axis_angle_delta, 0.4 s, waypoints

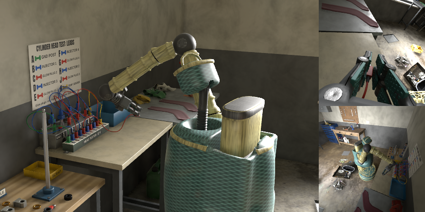R 604 -285 926, -30 -76 -58, -95 32 7, 13. Base. Camera -654 1433 1561, 52 -81 -27, -84 -55 2

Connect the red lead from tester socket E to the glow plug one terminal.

position: 2.7 12.2 8.1; rotation: 0.95 -0.11 0.29 23.5; gripper: 0.0
